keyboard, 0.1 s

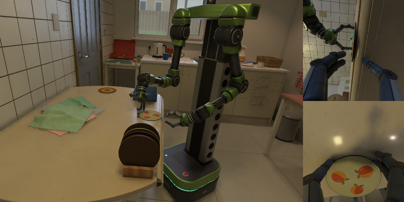R -43 550 1191, 0 100 1, 18 -1 98, 100, tips 0 -59 145, 12 58 146, -12 58 146. L 147 564 1140, -99 0 14, 0 100 0, 37, tips 0 27 146, 12 -26 147, -12 -27 147. Base. Camera 1342, 2 36 93, 100 -6 0

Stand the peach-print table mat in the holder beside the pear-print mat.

R> d5 f1 s4 q1 x1
